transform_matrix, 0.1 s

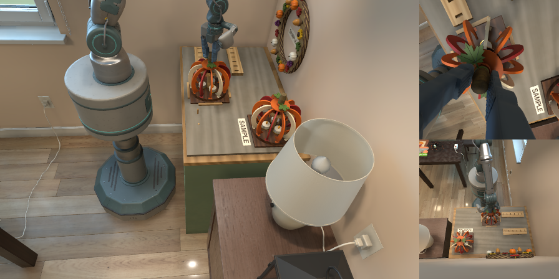R 466 70 1034, 1 0 -100, 78 -62 1, 26. Base. Camera 322 -987 1755, 10 63 -77, 99 -8 6
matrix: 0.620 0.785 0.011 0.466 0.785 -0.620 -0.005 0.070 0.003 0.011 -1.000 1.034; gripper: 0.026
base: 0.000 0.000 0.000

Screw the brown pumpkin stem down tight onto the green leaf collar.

matrix: 0.877 0.480 0.007 0.462 0.480 -0.877 -0.009 0.068 0.002 0.011 -1.000 1.034; gripper: 0.000
